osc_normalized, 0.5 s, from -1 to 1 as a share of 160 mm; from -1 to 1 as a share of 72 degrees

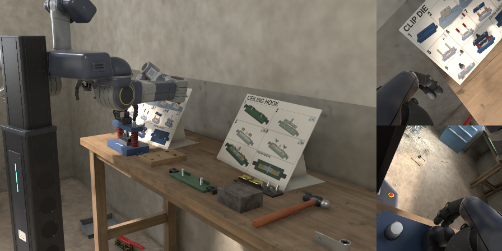R 411 111 143, 0 2 -100, -86 52 1, 49, tips 15 15 124, 24 78 126, 6 78 125, -10 40 66, -21 39 60. L 449 449 203, 0 0 -100, -91 42 0, 70, tips 15 -4 125, 24 -89 126, 7 -89 126, -10 -40 66, -22 -39 59. Base. Camera -814 -1274 526, 75 63 -22, 64 -77 0

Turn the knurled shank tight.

[0.001, 0.000, 0.006, 0.001, 0.004, 0.152, -0.02, 0.000, 0.000, 0.000, 0.000, 0.000, 0.000, 0.000, 0.000, 0.000, 0.000, 0.000, 0.000, 0.000, 0.000, 0.000, 0.000, -0.002, 0.001, 0.000, 0.000, 0.000, -0.47, 0.000, 0.000, 0.000, 0.000, 0.000, 0.000, 0.000, 0.000, 0.000, 0.000, 0.000, 0.000, 0.000, 0.000, 0.000, 0.000, 0.000, 0.000]
